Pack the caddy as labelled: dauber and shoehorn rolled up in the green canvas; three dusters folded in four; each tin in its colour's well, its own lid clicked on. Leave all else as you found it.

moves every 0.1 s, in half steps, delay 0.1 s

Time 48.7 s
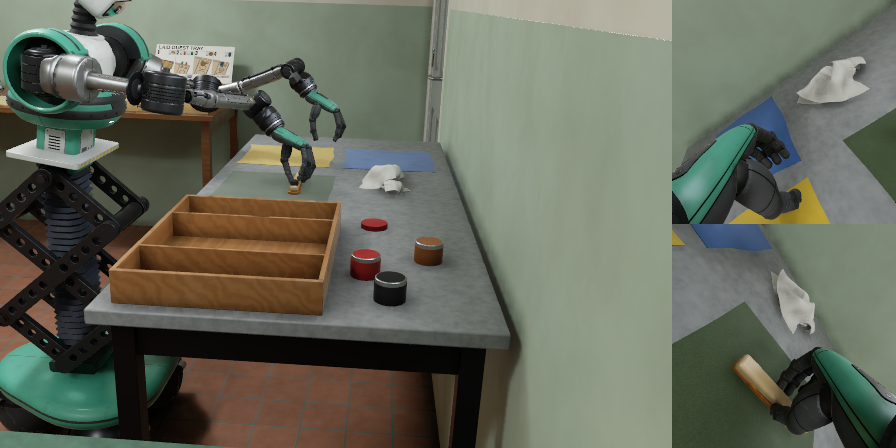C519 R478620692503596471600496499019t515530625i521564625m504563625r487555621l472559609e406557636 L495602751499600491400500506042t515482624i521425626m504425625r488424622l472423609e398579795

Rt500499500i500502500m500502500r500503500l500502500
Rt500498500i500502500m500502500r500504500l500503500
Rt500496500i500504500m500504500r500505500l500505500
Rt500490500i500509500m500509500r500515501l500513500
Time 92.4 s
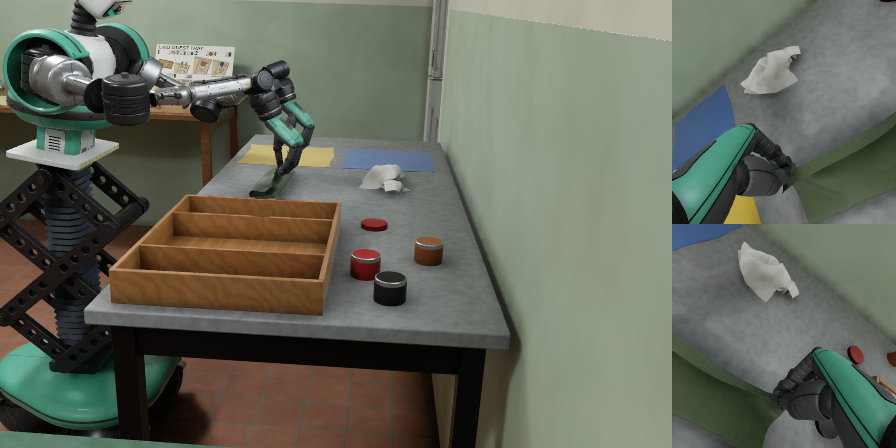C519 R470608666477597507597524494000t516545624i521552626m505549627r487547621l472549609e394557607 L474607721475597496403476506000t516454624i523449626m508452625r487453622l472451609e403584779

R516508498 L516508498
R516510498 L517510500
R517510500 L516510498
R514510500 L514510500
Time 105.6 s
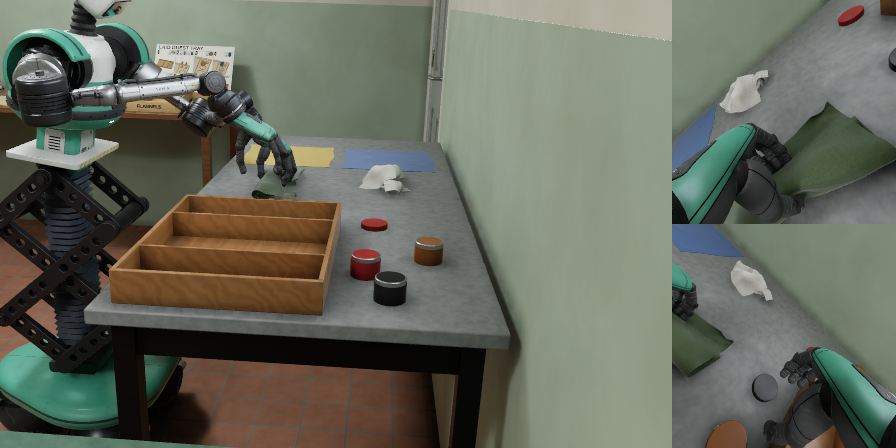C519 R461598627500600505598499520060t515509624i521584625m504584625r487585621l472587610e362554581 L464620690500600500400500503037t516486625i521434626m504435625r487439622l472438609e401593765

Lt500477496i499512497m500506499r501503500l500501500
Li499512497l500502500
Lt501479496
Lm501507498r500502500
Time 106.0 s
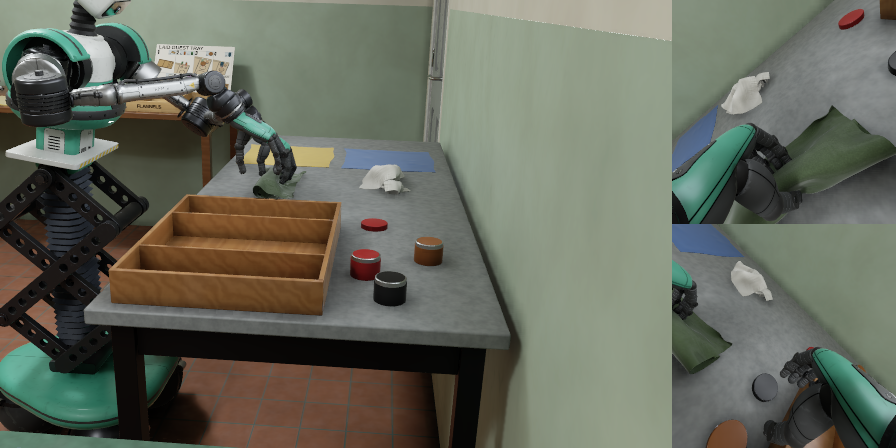C519 R460598627500600505598499520060t515509624i521584625m504584625r487585621l472587610e362555581 L464619690501600499400501503032t515483624i521437625m504434626r488442622l472440609e401592765

Li500511497l500501500
hold
hold
Lm500507498r500501500l500501500
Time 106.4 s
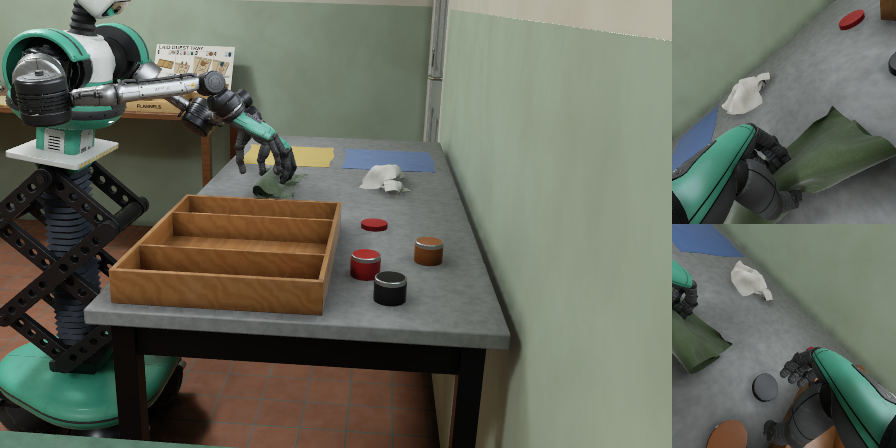C519 R460598628500600505598499520060t515509624i521584625m504584625r487585621l472587610e362555581 L465619690501600499400501503028t516480624i521439625m504436625r488443622l472441609e401592765

Lt500488498i500506498m500505499
Lt500492499i500504499m500504500l500501500
Lt500491499r500501500
Lt500488499i500504500m500503500
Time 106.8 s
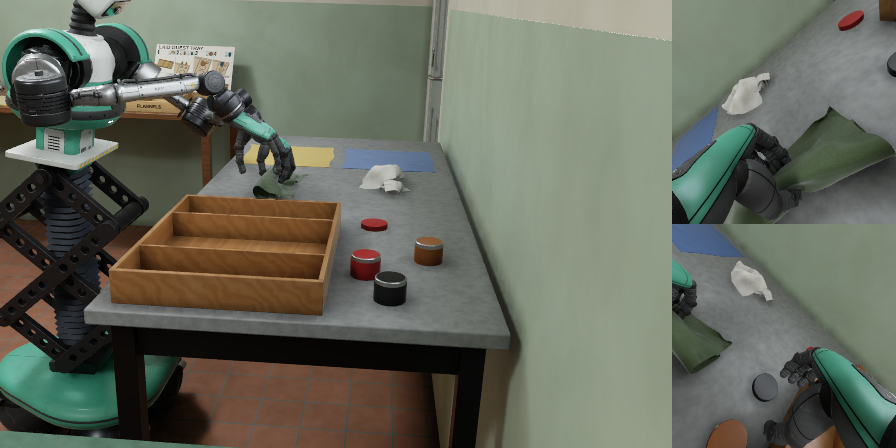C519 R460598627500600505598499520060t515509624i521584625m504584625r487585621l472587610e362555581 L464619689501600499400501503027t515482625i521441624m504439625r488444622l472442609e401592765

Lt500486498l501501500
Lt501484498i500505499m500503500r500501500
Lt501483497i500506498m500505499r500502500l500502500
Lt501482497i500507498l500502500
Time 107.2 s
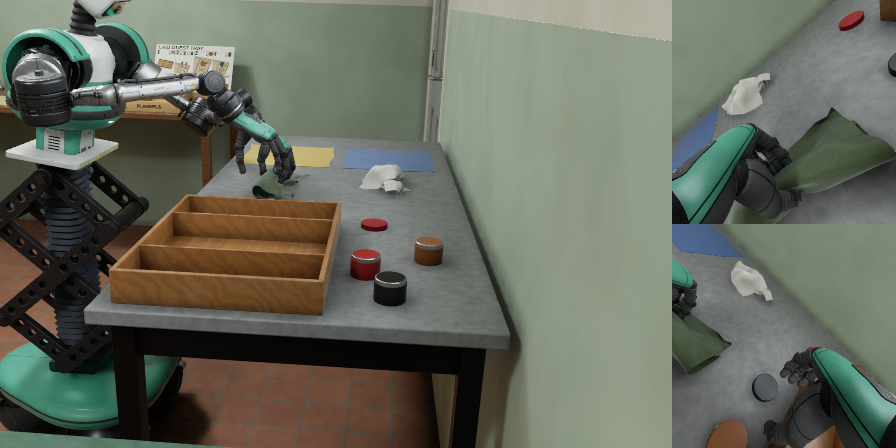C519 R460598628500600505598499520060t515509624i521584625m504584625r487585621l472587610e362555581 L465619690501600499400501503026t515481625i521441625m504438625r488445622l473443609e401592765

R502502499 Lt502480496i500508498m500506499
Lt502479496
Lt503477495i499508497m500507498r500502500l500501500
Lt502477495i499507498m500506498
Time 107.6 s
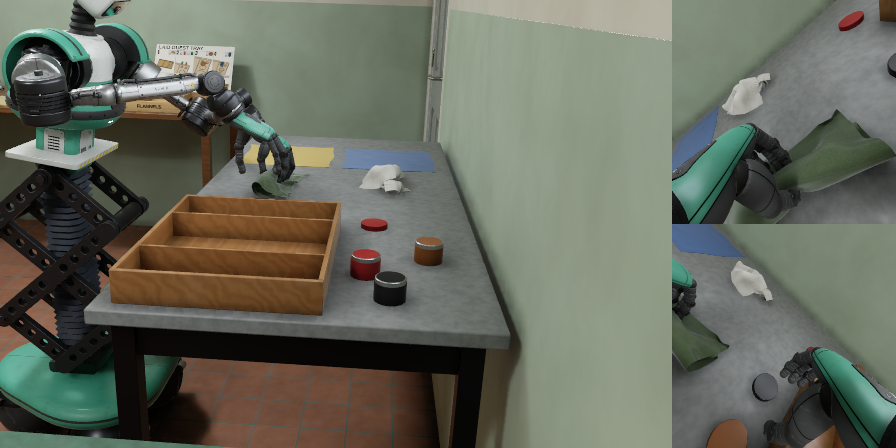C519 R460598627500600505598499520060t515509624i521584625m504584625r487585621l472587610e362555581 L464618689501600499400501503017t514479625i521449623m504444624r488446622l472444609e401592765

Lr500502500l500502500
Lt501491498i500502500m500502501r500502500l500503500
L501506502t501490498i500503500r500502500
L501502502t501490497r500502500l500503500
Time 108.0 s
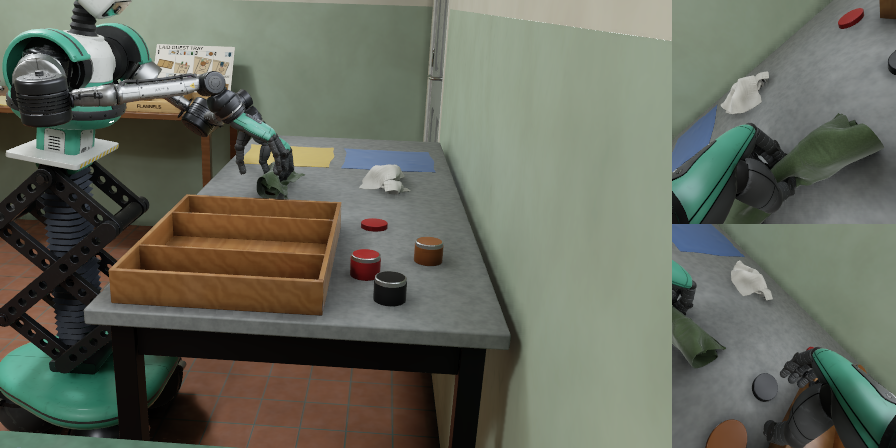C519 R460598627500600505598499520060t515509624i521584625m504584625r487585621l472587610e362555581 L464620690500600500400500503002t515466623i520451623m504448623r488448622l472446610e401592765

L500498500t501490497i500504499m500502500r500503500l500503500
L500494500t501488497i500506499m500503500r500503500l501504499
L500490500t501487497i500507498r500503499
L500486500r500503499
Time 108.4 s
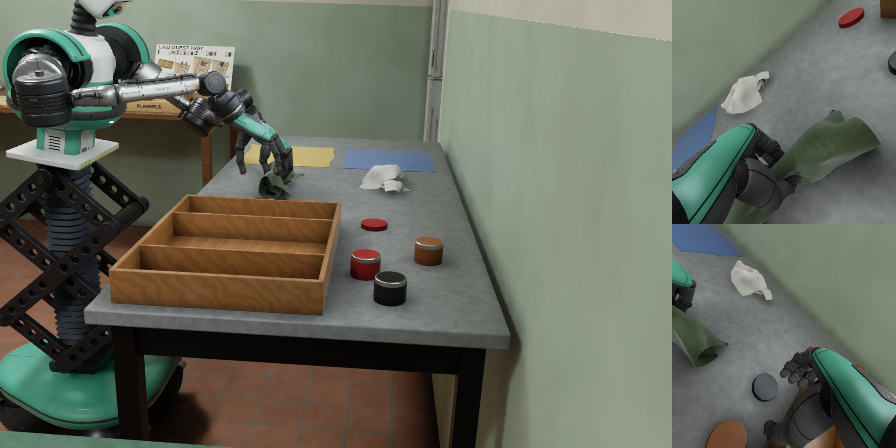C519 R461598627499600505598500520060t515509624i521584625m504584625r487585621l472587610e362555581 L464619690500600500400500503001t516466623i521448625m504450624r487451622l472449610e401592765

L500486500t500486496i499511497m500503500
L500486500
L498484501t500485495m500503499
L498482501t500483495i499514495m500503499
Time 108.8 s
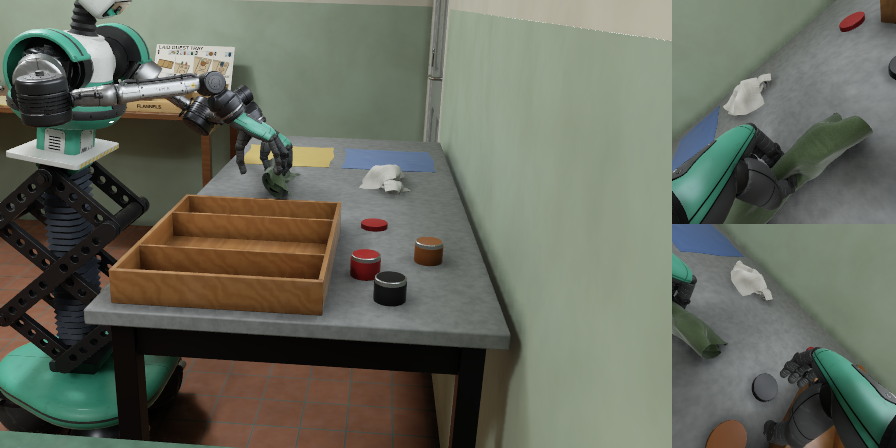C519 R461598627499600505598499520060t515509624i521584625m504584625r487585621l472587610e362555581 L464616690500600500400500503002t516466624i521446627m504452624r487452622l472449609e402591765

L500480500i499514495
L500480500
L500480500
L500480500i498513495
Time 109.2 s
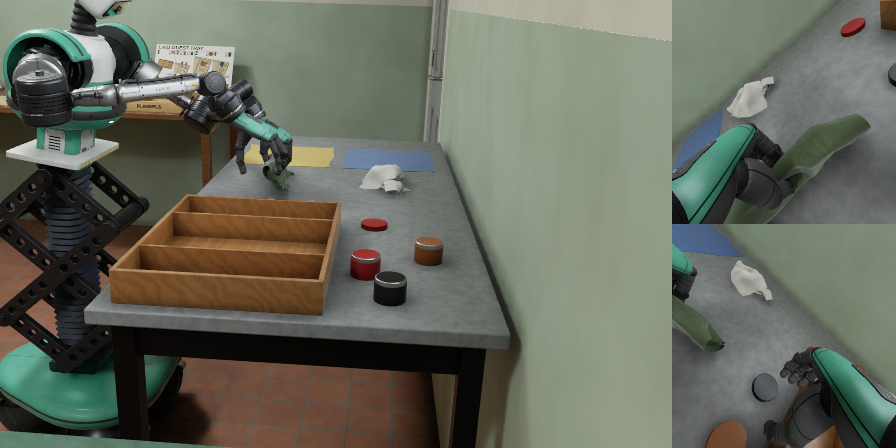C519 R461598627499600505598500520060t515509624i521584625m504584625r487585621l472587610e362555581 L464612690500600500400500503001t516466624i522448626m504453624r487452622l472449609e403590764

L500480500
L498482501
L498488501
L500494500
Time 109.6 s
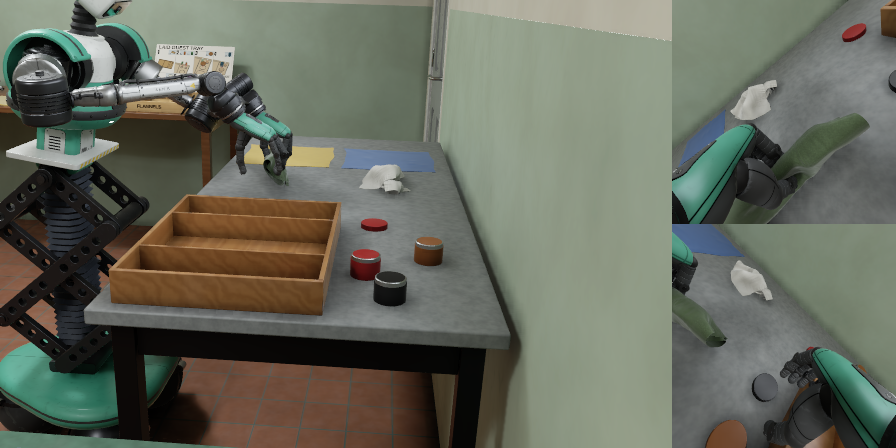C519 R461598627499600505598500520060t515509624i521584625m504584625r487585621l472587610e362555581 L464608690500600500400500503001t516466624i522448626m504453624r487452622l472449609e403589764

hold
hold
hold
hold
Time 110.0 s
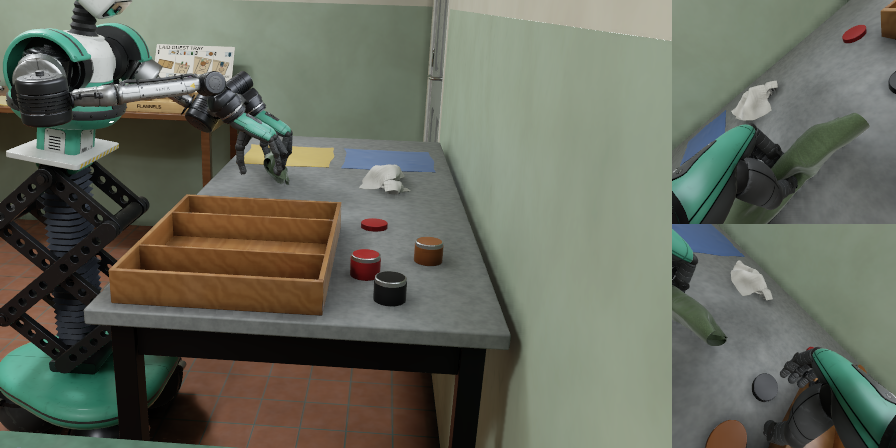C519 R461598627499600505598500520060t515509624i521584625m504584625r487585621l472587610e362555581 L464608690500600500400500503001t517466624i522448626m504453624r487452622l472449609e403589764

hold
hold
L500494500500506500500
L500490500500512500500
L500484503500518500500
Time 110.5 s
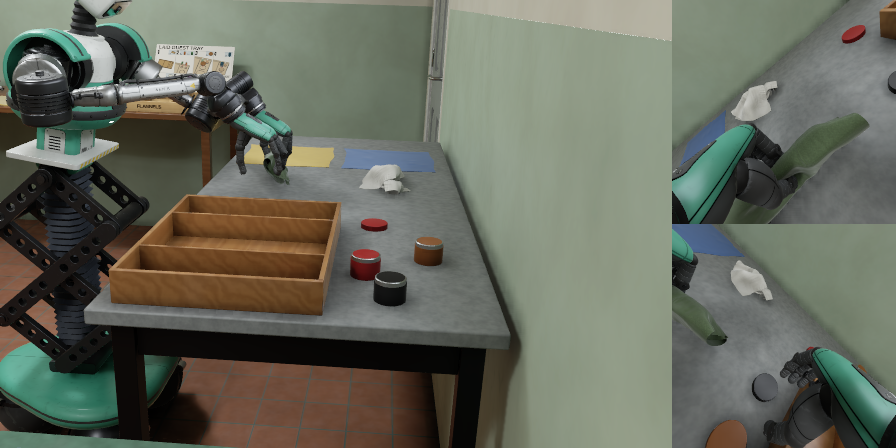C519 R461598627499600505598500520060t515509624i521584625m504584625r487585621l472587610e362555581 L464607690500600500400500506001t517466624i522448626m504453624r487452622l472449609e404588764

L501482504500524503500e507488520
Re503490500 L502480503500528503500
L500480503500528503500
L498478501498526501500
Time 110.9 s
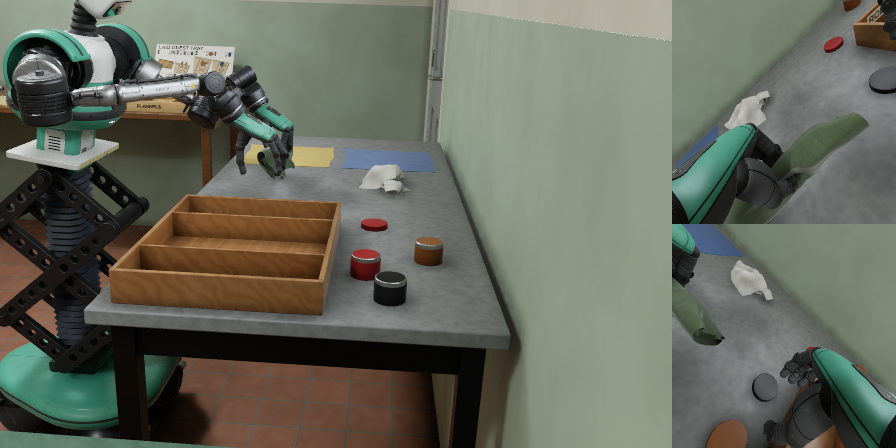C519 R461598627499600505598499520060t515509624i521584625m504584625r487585621l472587610e362553581 L465604690498600500403498523001t517466624i522448626m504453624r487452622l472449609e405586768

L500480503498526501500
L501482502500526503500
L501484502500526503500
L501484502500528503500
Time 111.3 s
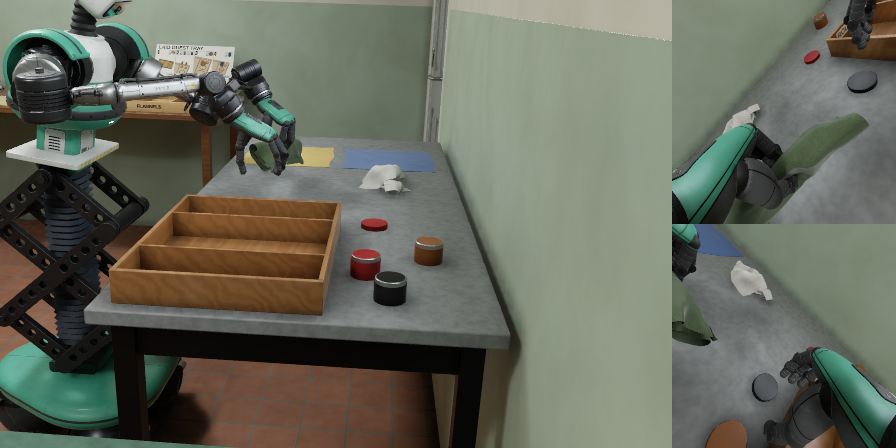C519 R461598627499600505598499520060t515509624i521584625m504584625r487585621l472587610e362553581 L465600691496600500410497544000t517466624i522448626m504453624r487452622l472449609e405584770

L500486503500528503500
L500486503497526502500
L501486502498526501500
L501488502501526502500
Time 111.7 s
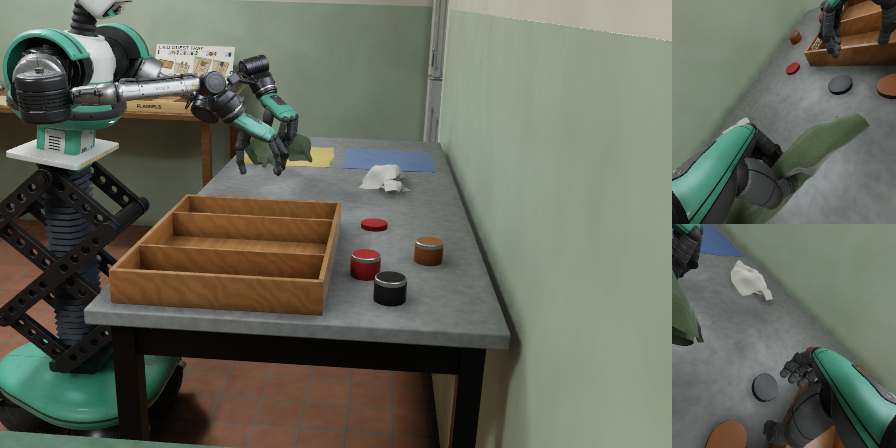C519 R461598627499600505598499520060t515509624i521584625m504584625r487585621l472587610e362553581 L465597691495600500420496559000t517466624i522448626m504453624r487452622l472449609e406582771

L500490500501526502500
L498492501500526503500
L498492501501528502500
L500490500501528502500m500502499
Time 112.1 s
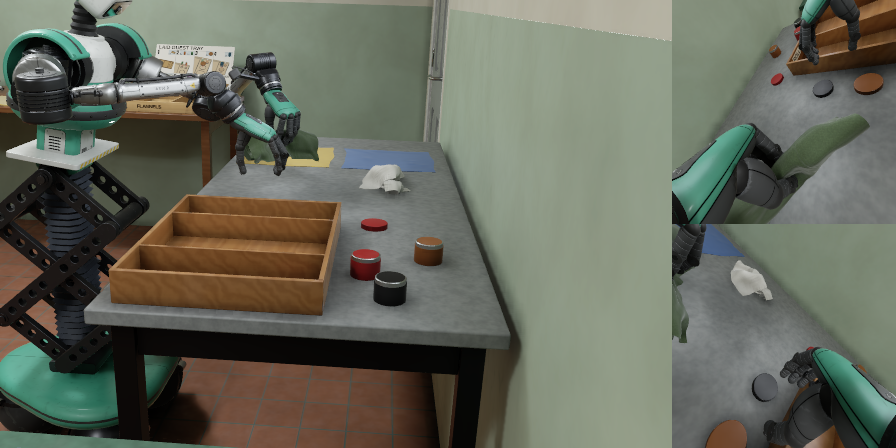C519 R461598627499600505598500520060t515509624i521584625m504584625r487585621l472587610e362553581 L465596691493600502433494574000t517466624i522449626m504453624r487452622l472449609e407581771

L500490500502526503500
L500492500502526503500
L498492501501526502500
L498492501501526502500
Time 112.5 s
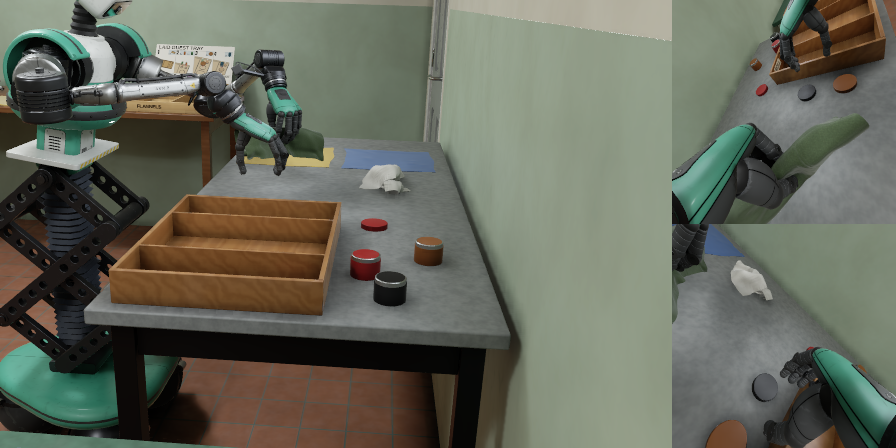C519 R461598627499600505598500520060t515509624i521584625m504584625r487585621l472587610e362553581 L465594692492600506451491587000t517466624i522449626m504453624r487452622l472449609e408578769

L498492501501526502500
L500492500501528502500
L500494500501528502500
L500494500501526502500
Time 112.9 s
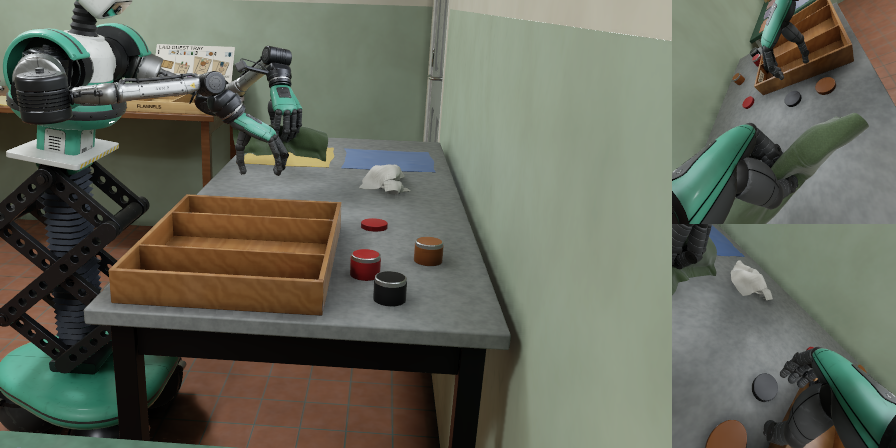C519 R461598627499600505598500520060t515509624i521584625m504584625r487585621l472587610e362553581 L465593692492599508468490594000t517466624i522449626m504453624r487452622l472449609e410575766

L498494501504526502500
L497494500504526502500
L497494500501526502500
L500494500501526502500
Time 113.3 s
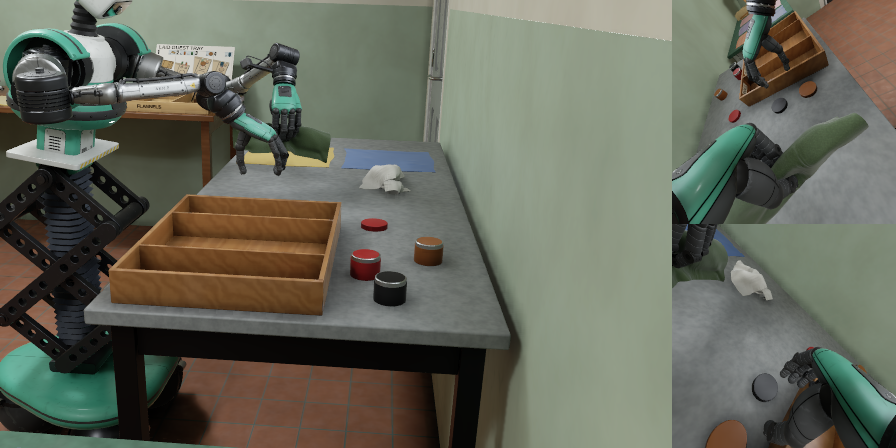C519 R461598627499600505598500520060t515509624i521584625m504584625r487585621l472587610e362553581 L464592692493599512487487598000t517466624i522449626m504453624r487452622l472449609e411572763

L500496500501528502500
L499496498501528502500e508472487
L497496500501526502500e508468494
L498494501501520502500
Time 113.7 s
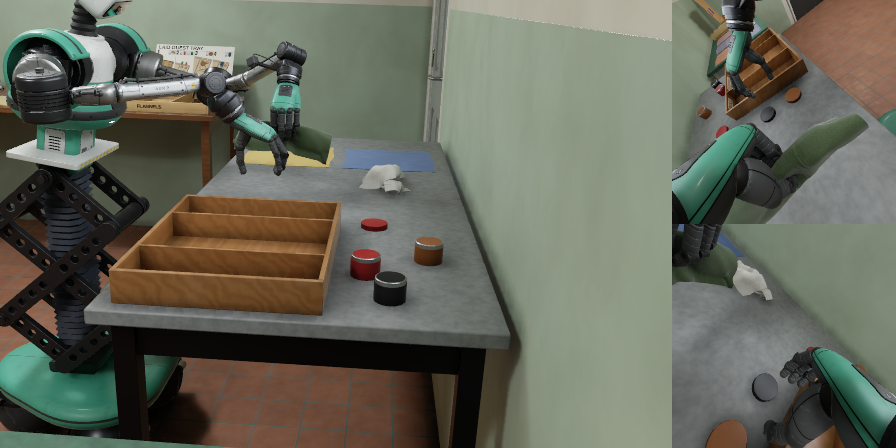C519 R461598627499600505598500520060t515509624i521584625m504584625r487585621l472587610e362553581 L464591692494599514507486599000t517466624i522449626m504453624r487452622l472449609e413566760

L498498501501514502500
L500498500500508500500
L500498500
hold
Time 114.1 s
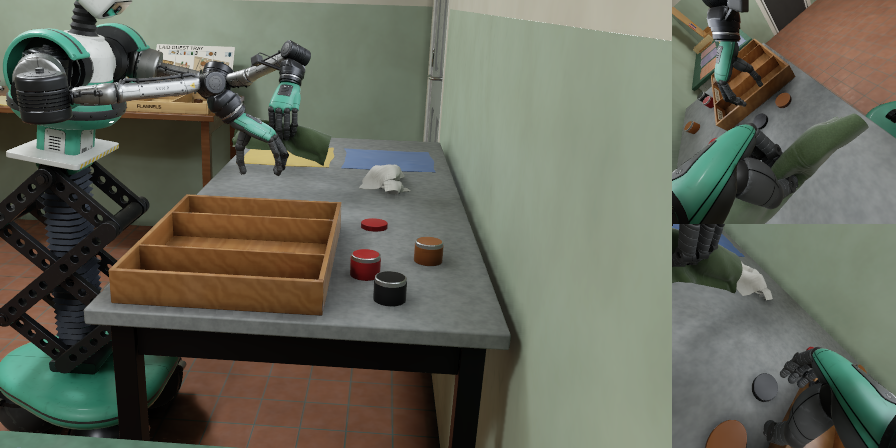C519 R461598627499600505598500520060t515509624i521584625m504584625r487585621l472587610e362553581 L464591692494599515517486598000t517466624i522449626m504453624r487452622l472449609e413565759

hold
hold
hold
B500499500
B500497500
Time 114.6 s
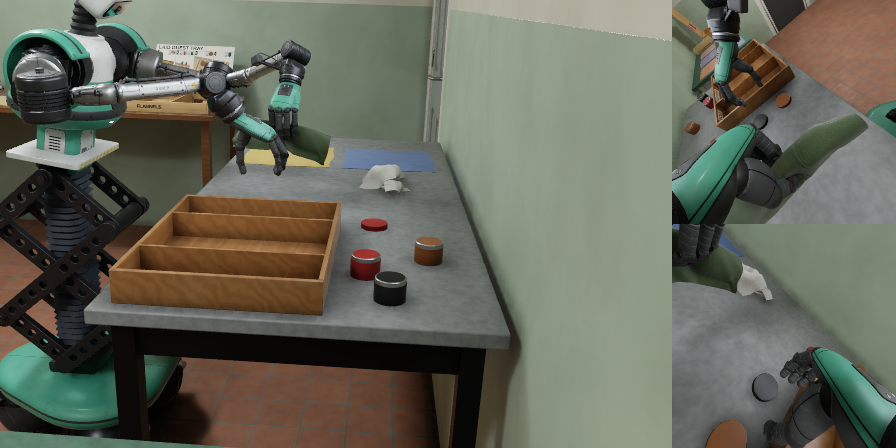C519 R461598627499600505598500520060t515509624i521584625m504584625r487585621l472587610e362553581 L464591692494599515516486598000t517466624i522449626m504453624r487452622l472449609e413565759

B500496500
B500495500
B500494500
B500492500
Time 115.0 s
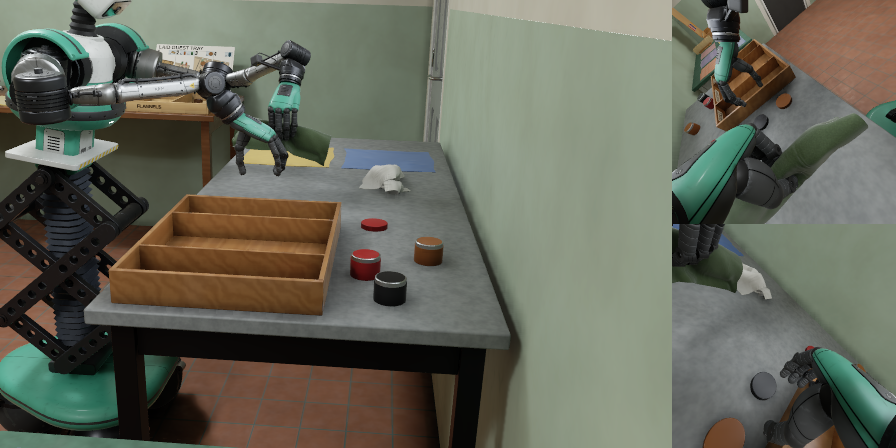C519 R461598626499600505598500520060t515509624i521584625m504584625r487585621l472587610e362553579 L464591690494599515516486598000t517466624i522449626m504453624r487452622l472449609e413565756

B501491500
B501490500
B500490500
B500490500
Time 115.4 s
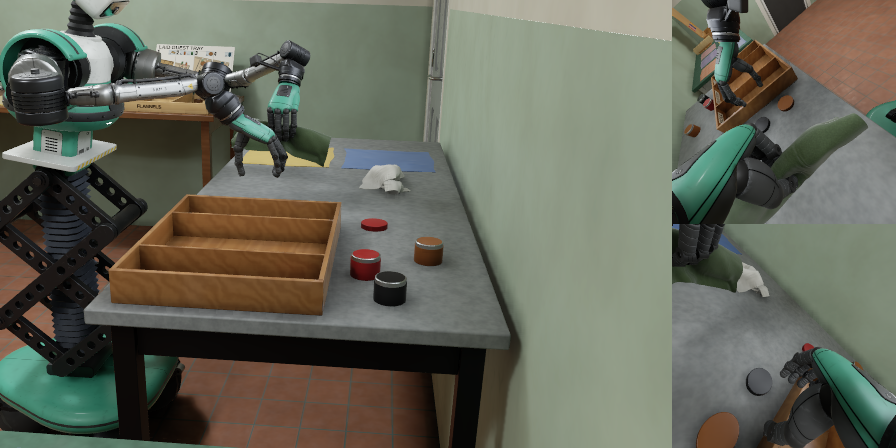C519 R461598622499600505598500520060t515509624i521584625m504584625r487585621l472587610e362553574 L464591686494599515516486598000t517466624i522449626m504453624r487452622l472449609e413565752

B500490500
B500490500
B500490500
B501490500
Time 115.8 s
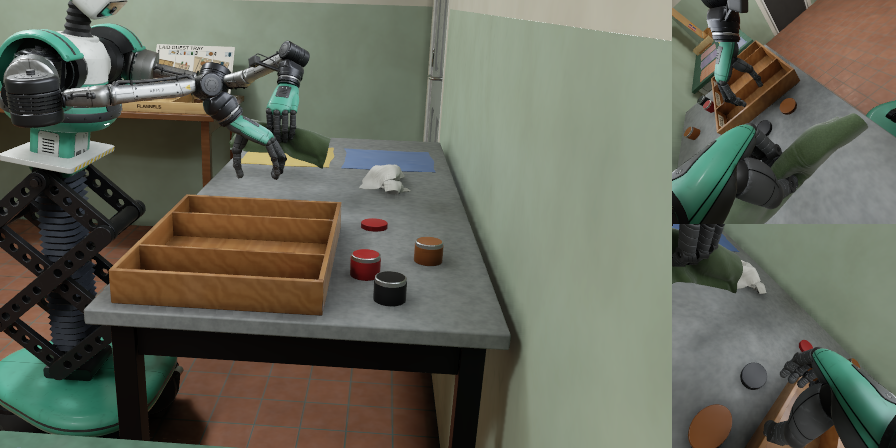C519 R460598617499600505598500520060t515509624i521584625m504584625r487585621l472587610e361553570 L464591682494599515516486598000t517466624i522449626m504453624r487452622l472449609e413565748

B501490501
B500491501
B500492500
B500493499
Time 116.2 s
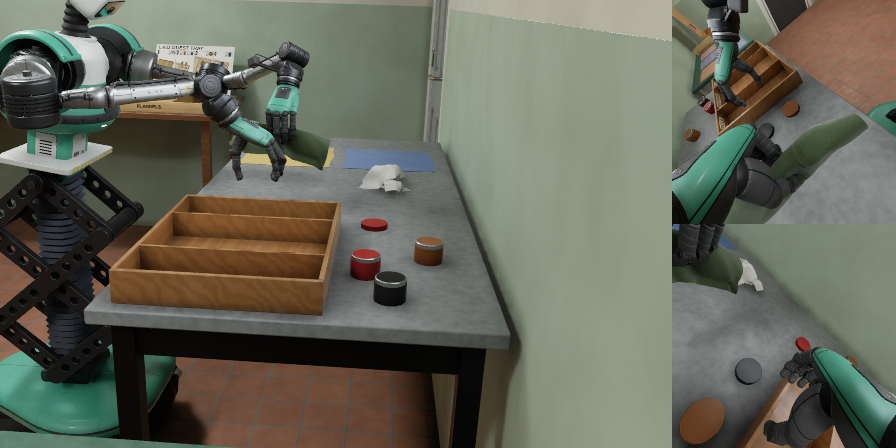C519 R460598613499600505598500520060t515509624i521584625m504584625r487585621l472587610e362553566 L464591678494599515516486598000t517466624i522449626m504453624r487452622l472449609e413565744

B500494500
B500496500
B500497500
hold
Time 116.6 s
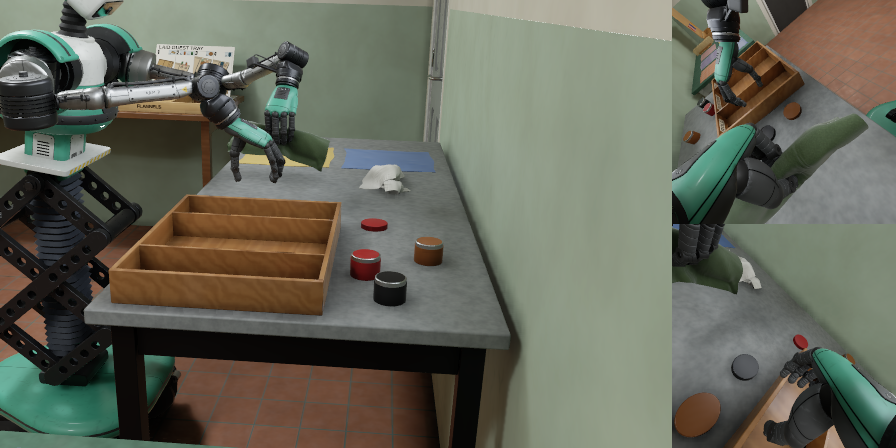C519 R460598611499600505598500520060t515509624i521584625m504584625r487585621l472587610e361553564 L464591675494599515516486598000t517466624i522450626m504453624r487453622l472449609e413565742

hold
B501499500
B501497500
B500496500
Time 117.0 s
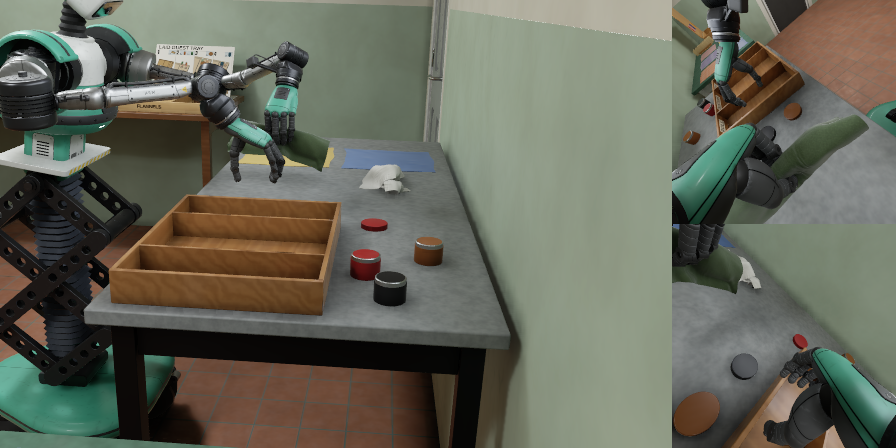C519 R460598611499600505598499520060t515509624i521584625m504584625r487585621l472587610e362553564 L464591675494599515516486598000t517466624i522450626m504453624r487453622l472449609e413565742

B500494500
B500493500
B500492500
B500491500
